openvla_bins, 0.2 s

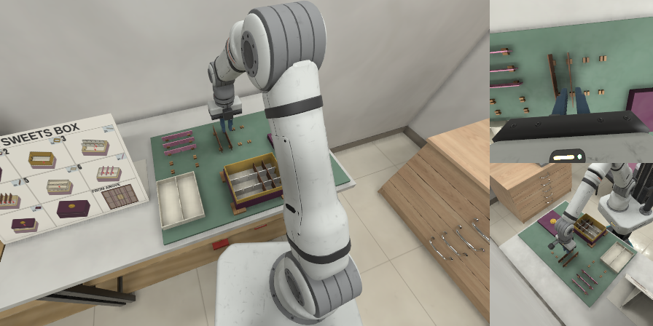R -69 -135 804, 0 60 80, 94 -27 21, 15. Camera 651, 0 -59 -80

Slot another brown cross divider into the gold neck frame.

125 126 131 128 128 128 35
